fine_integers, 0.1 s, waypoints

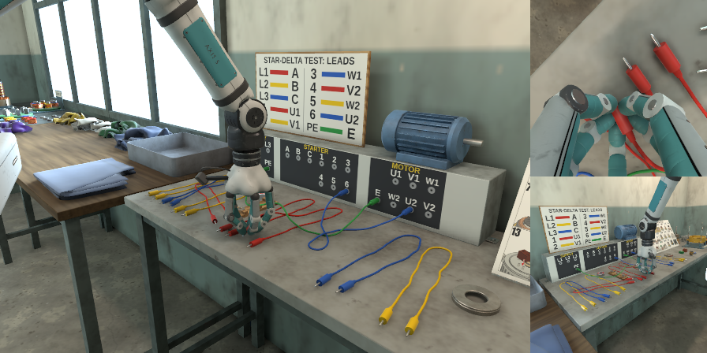R 591 71 28, 0 0 -100, 97 24 0, 17, tips 0 -16 145, 12 -3 146, 11 13 145, -11 13 145, -11 -3 146. Camera 290 -667 403, 40 86 -31, 91 -42 -1
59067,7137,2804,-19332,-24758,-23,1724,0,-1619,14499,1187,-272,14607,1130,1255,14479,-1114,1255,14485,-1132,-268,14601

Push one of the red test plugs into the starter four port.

59607,7227,2894,-19483,-24672,-165,0,0,-599,13881,-753,224,13365,16,55,13548,-9,118,13552,721,223,13319
